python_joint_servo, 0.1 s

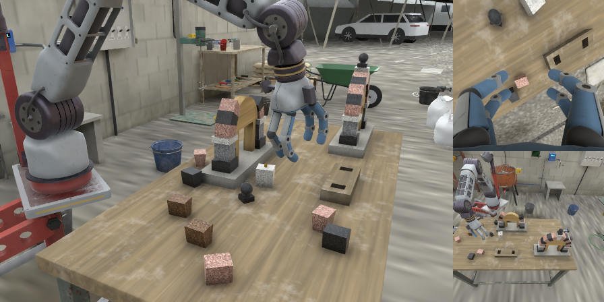R joints 56 31 82 13 57 -65, 705 -521 169, 25 -3 -97, 97 5 25, 65, tips 18 -41 146, 18 41 146, -18 41 146, -18 -40 146. Torso joints 346. Base. Camera 174 -1028 423, 52 78 -35, 83 -56 0
arm.servo_j([0.986, 0.548, 1.439, 0.225, 0.998, -1.138])
arm.gripper.move(0.065)
arm.move_thumb(0.018, -0.041, 0.146)
arm.move_index(0.018, 0.041, 0.146)
arm.move_middle(-0.018, 0.041, 0.146)
arm.move_ring(-0.018, -0.040, 0.146)
torso.move(0.346)
base.move(0.000, 0.000, 0.000)

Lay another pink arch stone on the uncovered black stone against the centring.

arm.servo_j([0.930, 0.639, 1.412, -0.023, 0.903, -1.159])
arm.gripper.move(0.066)
arm.move_thumb(0.018, -0.041, 0.147)
arm.move_index(0.018, 0.040, 0.146)
